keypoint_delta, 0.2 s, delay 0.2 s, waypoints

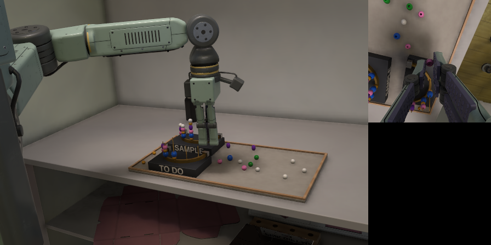R 33 331 878, 1 100 1, -25 1 -97, 11. Base. Camera 431, -3 32 95, 100 8 0

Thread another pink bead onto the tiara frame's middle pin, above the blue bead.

R420479523502501491495500504 B500500500
